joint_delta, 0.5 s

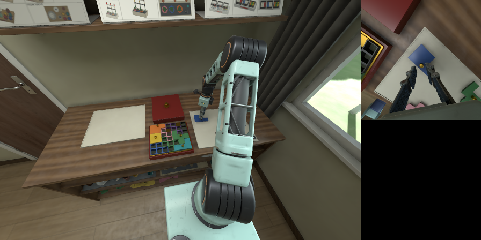R joints 21 48 9 90 -9 42 -62, 563 -145 77, 1 0 -100, 80 -60 1, 29. Torso joints 382. Base. Camera -4 121 734, 63 -12 -77, -18 -98 0

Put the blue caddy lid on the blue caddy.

R494530491494493475505500 B500500500
